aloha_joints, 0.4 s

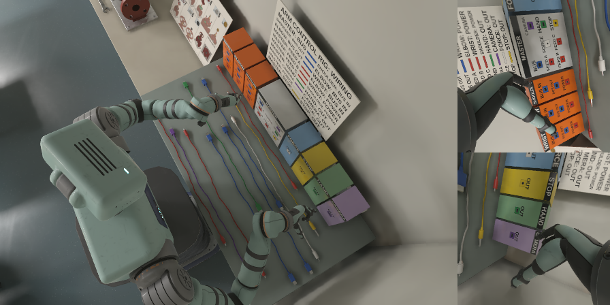R joints 18 32 -21 124 24 -100 17, 482 -278 1020, 39 -66 -64, 86 50 0, 61, tips 13 -11 103, 13 89 104, 5 37 62. L joints 17 32 -21 124 24 -100 17, 479 277 1020, 38 66 -64, -87 50 0, 61, tips 13 11 103, 13 -89 104, 5 -37 63. Torso joints 344. Base. Camera 194 -235 2058, 16 28 -95, 88 -48 1
[0.305, 0.560, -0.366, 2.167, 0.416, -1.751, 0.300, 0.75, 0.013, 0.011, 0.103, 0.013, -0.089, 0.104, 0.005, -0.037, 0.063, 0.312, 0.561, -0.363, 2.158, 0.423, -1.745, 0.290, 0.75, 0.013, -0.011, 0.103, 0.013, 0.089, 0.104, 0.005, 0.037, 0.062, 0.344, 0.000, 0.000, 0.000]

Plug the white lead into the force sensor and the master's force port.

[0.312, 0.512, -0.390, 2.125, 0.353, -1.776, 0.340, 0.68, 0.013, 0.005, 0.105, 0.013, -0.084, 0.106, 0.005, -0.037, 0.063, 0.284, 0.577, -0.374, 2.127, 0.325, -1.682, 0.324, 0.67, 0.013, -0.005, 0.105, 0.013, 0.084, 0.106, 0.005, 0.036, 0.062, 0.344, 0.000, 0.000, 0.000]
